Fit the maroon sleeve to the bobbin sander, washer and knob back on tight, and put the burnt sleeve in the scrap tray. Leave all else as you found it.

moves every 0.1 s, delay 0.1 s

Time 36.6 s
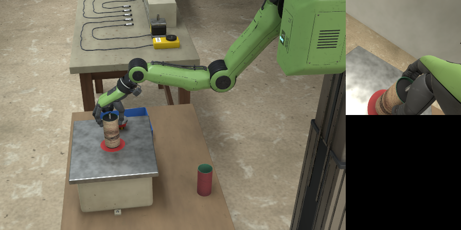C533 R444721577500600500400500495048t516515624i524578625m506579625r490540562e541682588

R499463500t500520497i499489499m500489498r500500497
R500458500t500518497i499491499m500491498r500501497
R500456500t500516497i499492499m500492498
R500456500t500514498i499493499m500493499r500501498
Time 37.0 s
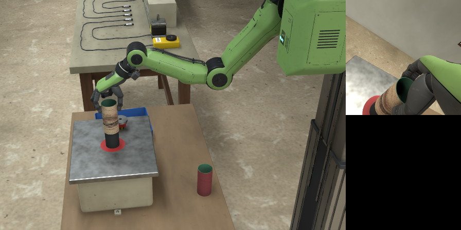C533 R444705577500600500400500496049t515514624i524578625m507579625r490541558e537680588

R500457500t500513498r500501498
R500462500
R500470499500500500500r500502499
R500484499t501514498
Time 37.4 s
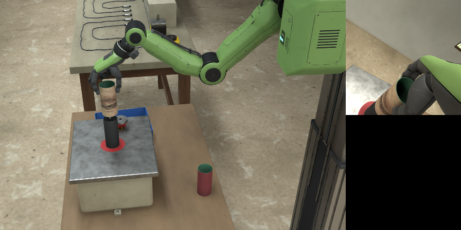C533 R444688577500600500400500496049t514514624i524578625m507579626r490542556e532675587

R500494500
hold
R500500500
B499500500
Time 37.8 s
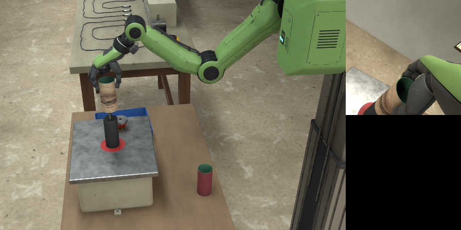C533 R444685577500600500400500496049t514514624i524578625m507579626r490544555e530673587

B493500500
B480500500
B466500499
B454500498
